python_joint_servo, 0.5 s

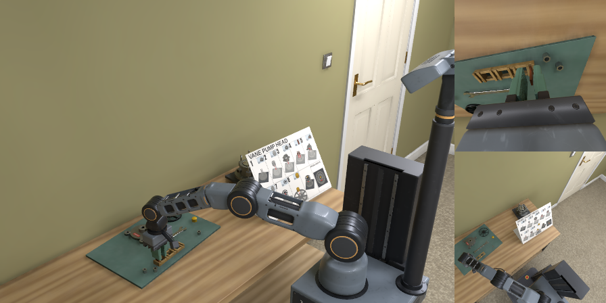R joints 68 71 43 0 65 17, 298 -585 62, 0 -1 -100, 100 10 0, 16. Torso joints 572. Base. Camera 1094 498 1097, -66 -61 -43, -68 74 -2
arm.servo_j([1.184, 1.236, 0.757, -0.002, 1.136, 0.290])
arm.gripper.move(0.016)
torso.move(0.572)
base.move(0.000, 0.000, 0.000)

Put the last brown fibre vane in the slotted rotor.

arm.servo_j([1.184, 1.226, 0.762, -0.002, 1.142, 0.290])
arm.gripper.move(0.000)
